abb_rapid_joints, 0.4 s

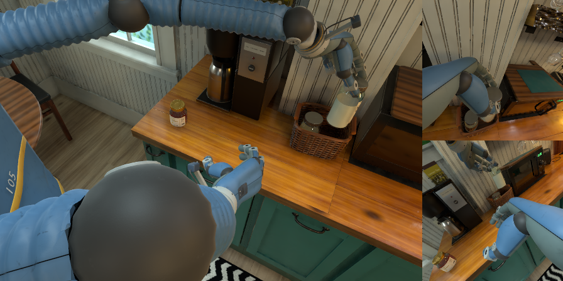R joints 117 10 20 109 137 -43 -121, 674 61 1055, 0 85 -53, 100 0 0, 89, tips 27 17 198, 42 133 199, 11 133 199, -18 65 106. L joints 100 3 70 34 74 49 -72, 1087 97 1244, 49 -44 -75, -65 -76 3, 55, tips 26 -33 198, 42 -115 200, 11 -114 199, -18 -69 90. Torso joints 381. Camera 449 -438 1768, 21 62 -76, 96 -29 3
T_ROB_R: MoveAbsJ [116.9,9.6,20.4,109.2,137.4,-42.6,-121.2], vmax, fine, tool0;
T_ROB_R: g_MoveTo 89.4;
T_ROB_R: Set_thumb [26.6,17.5,197.9];
T_ROB_R: Set_index [41.7,132.9,199.3];
T_ROB_R: Set_middle [11.0,132.6,199.4];
T_ROB_R: Set_ring [-18.5,64.9,106.0];
T_ROB_L: MoveAbsJ [100.2,3.3,69.5,34.1,73.6,48.9,-71.6], vmax, fine, tool0;
T_ROB_L: g_MoveTo 55.2;
T_ROB_L: Set_thumb [26.1,-33.1,197.6];
T_ROB_L: Set_index [41.5,-114.5,199.8];
T_ROB_L: Set_middle [11.3,-113.9,199.3];
T_ROB_L: Set_ring [-18.4,-69.0,89.7];
Set_torso [381.4];

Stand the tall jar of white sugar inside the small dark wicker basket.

T_ROB_R: MoveAbsJ [116.9,9.7,20.4,109.2,137.2,-42.6,-121.1], vmax, fine, tool0;
T_ROB_R: g_MoveTo 89.8;
T_ROB_R: Set_thumb [26.4,17.1,197.9];
T_ROB_R: Set_index [41.6,133.1,199.3];
T_ROB_R: Set_middle [11.0,132.8,199.4];
T_ROB_R: Set_ring [-18.5,64.9,106.1];
T_ROB_L: MoveAbsJ [99.2,2.1,68.4,32.2,71.4,47.3,-69.0], vmax, fine, tool0;
T_ROB_L: g_MoveTo 40.8;
T_ROB_L: Set_thumb [29.6,-62.3,191.5];
T_ROB_L: Set_index [39.8,-99.0,196.7];
T_ROB_L: Set_middle [10.8,-98.9,194.4];
T_ROB_L: Set_ring [-18.4,-69.0,89.6];
